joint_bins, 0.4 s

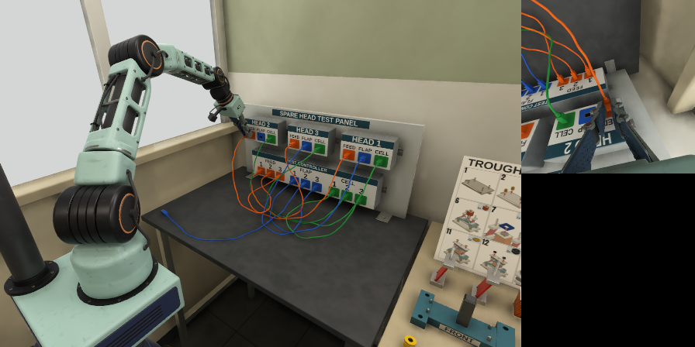R joints -38 42 -21 69 0 40 26, 729 260 233, 56 0 -83, 1 100 0, 13. Torso joints 373. Base. Camera -134 -508 570, 71 57 -41, 62 -79 -3

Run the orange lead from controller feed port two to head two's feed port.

135 139 131 109 131 135 125 0 128 128 128 128
